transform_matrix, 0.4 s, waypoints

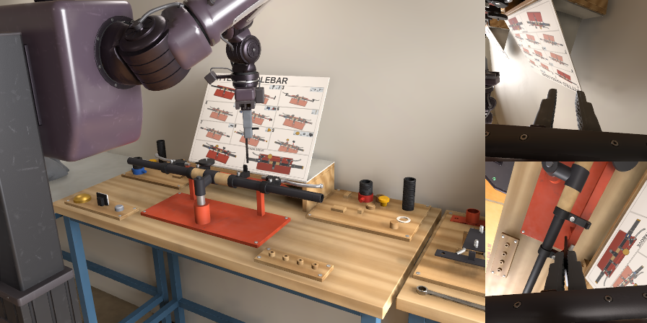R 461 -156 240, 0 0 -100, 87 49 0, 4. L 516 310 252, 61 -79 -8, 79 61 0, 25. Base. Camera -479 -784 545, 78 54 -32, 55 -83 -5
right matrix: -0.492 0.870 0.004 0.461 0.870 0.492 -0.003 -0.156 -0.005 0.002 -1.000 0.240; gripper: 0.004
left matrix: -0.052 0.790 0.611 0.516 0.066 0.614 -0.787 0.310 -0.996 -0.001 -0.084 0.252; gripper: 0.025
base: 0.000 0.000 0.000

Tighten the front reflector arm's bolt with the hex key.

right matrix: -0.492 0.871 0.005 0.462 0.871 0.492 0.003 -0.128 0.000 0.006 -1.000 0.227; gripper: 0.000
left matrix: -0.052 0.789 0.612 0.516 0.065 0.614 -0.786 0.311 -0.996 -0.001 -0.084 0.252
